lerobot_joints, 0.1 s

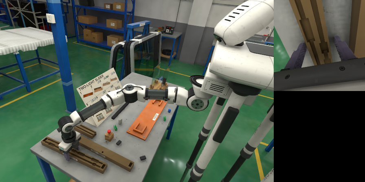R joints -11 85 -103 54 -87 76 60, 766 401 20, 0 0 -100, 8 -100 0, 66. Torso joints 687. Base. Camera 257 760 804, 34 -78 -53, -89 -45 9
{"j1.pos": -10.5, "j2.pos": 84.7, "j3.pos": -103.1, "j4.pos": 54.2, "j5.pos": -86.9, "j6.pos": 76.4, "j7.pos": 60.3, "grip.pos": 60, "t1.pos": 687.4, "forward.pos": 0.0, "left.pos": 0.0, "turn_left.pos": 0.0}

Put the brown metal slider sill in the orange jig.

{"j1.pos": -10.5, "j2.pos": 84.7, "j3.pos": -103.1, "j4.pos": 54.5, "j5.pos": -86.9, "j6.pos": 76.4, "j7.pos": 60.5, "grip.pos": 24, "t1.pos": 687.3, "forward.pos": -0.2, "left.pos": -0.1, "turn_left.pos": 0.0}
